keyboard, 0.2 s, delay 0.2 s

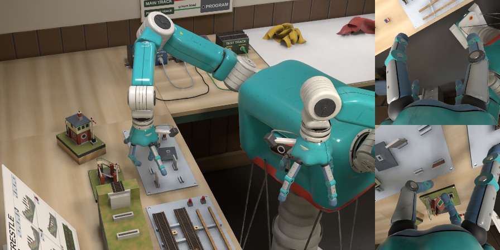R -118 1023 1344, 0 100 1, -78 1 -63, 26, tips 0 -20 123, 96 0 109, 0 19 123, -96 0 108. L 263 787 954, 0 100 0, -60 0 80, 126, tips 0 73 123, 73 0 123, 0 -73 123, -73 0 123. Base. Camera 1919, 0 56 83, 100 -1 0

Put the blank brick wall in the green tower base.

R> d8 f13 s3 e5
